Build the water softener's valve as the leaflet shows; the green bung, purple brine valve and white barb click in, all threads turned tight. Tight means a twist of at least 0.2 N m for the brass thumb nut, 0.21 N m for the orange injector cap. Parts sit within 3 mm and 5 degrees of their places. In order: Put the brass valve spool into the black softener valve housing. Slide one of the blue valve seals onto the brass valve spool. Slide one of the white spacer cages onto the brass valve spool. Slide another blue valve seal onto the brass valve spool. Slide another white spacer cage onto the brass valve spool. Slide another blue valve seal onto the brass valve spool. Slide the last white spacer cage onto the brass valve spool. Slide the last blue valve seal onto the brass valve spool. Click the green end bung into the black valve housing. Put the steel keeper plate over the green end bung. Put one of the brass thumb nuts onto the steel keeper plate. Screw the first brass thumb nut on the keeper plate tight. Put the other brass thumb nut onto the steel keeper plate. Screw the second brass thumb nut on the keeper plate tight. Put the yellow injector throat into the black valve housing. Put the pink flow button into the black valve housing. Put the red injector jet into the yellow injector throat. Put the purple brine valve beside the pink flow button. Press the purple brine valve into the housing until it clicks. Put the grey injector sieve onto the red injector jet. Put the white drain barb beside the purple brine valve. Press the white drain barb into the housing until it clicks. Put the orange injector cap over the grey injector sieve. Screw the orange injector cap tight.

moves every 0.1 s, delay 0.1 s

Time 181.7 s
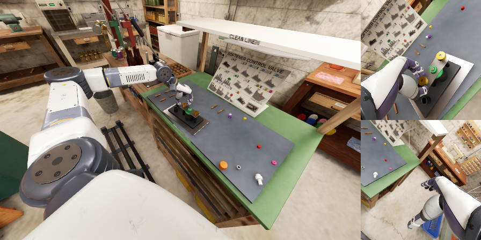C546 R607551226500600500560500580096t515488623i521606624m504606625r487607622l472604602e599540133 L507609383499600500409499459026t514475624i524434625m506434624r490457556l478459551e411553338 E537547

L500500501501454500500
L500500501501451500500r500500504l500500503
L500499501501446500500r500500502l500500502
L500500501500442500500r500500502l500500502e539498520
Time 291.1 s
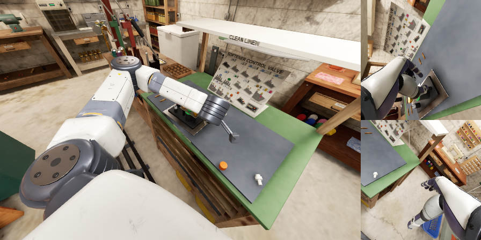C546 R607552226500600500560500580096t515488623i521606624m504606625r487607622l472604602e599540132 L537603342475589538419503441013t515472624i515433626m506457574r490460566l479461559e459550353 E537547

L543520449507521504500e563509488
L542521449507521504500e563510484
L543521449507521503500e560511480
L543522449508522503500e558510476
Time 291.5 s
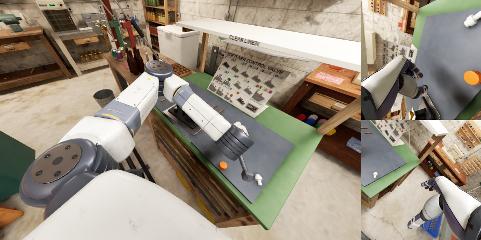C546 R607552226500600500560500580096t515488623i521606624m504606625r487607622l472604602e599540132 L555610322483583553406502467013t515472624i515433626m506457574r490460566l479461559e485554349 E537547

Re499500500 L542523449508522502500e553511471
L540523451508521501500e549510470
L537521455507519500500e542510470
L531518462506516500500e532509475
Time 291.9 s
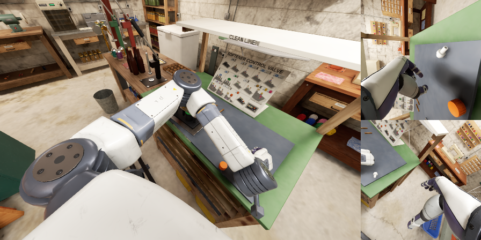C546 R607552226500600500560500580096t515488623i521606624m504606625r487607622l472604602e599540132 L572619302497576565400500496013t515472624i515433626m506457574r490460566l479461559e507558339 E537547

L523514472504512500500e519515483
L515510483503508499500e508520490
L507505492e501515497
Le499507500
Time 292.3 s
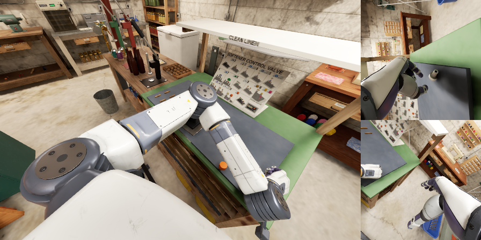C546 R607552226500600500560500580096t515488623i521606624m504606625r487607622l472604602e598540132 L582625291509571570401500513013t515472624i515433626m506457574r490460566l479461559e516564331 E537547

L500500500500501500500
hold
hold
L501506500t500506500i500494500e497512500
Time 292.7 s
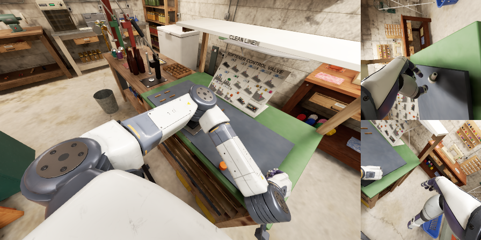C546 R607552226500600500560500580096t515488623i521606624m504606625r487607622l472604602e599540132 L583625290510571570401500515013t515472624i515433626m506457574r490460566l479461559e516565330 E537547

L501512500e494524499
L501516500
L500514500
L500513500
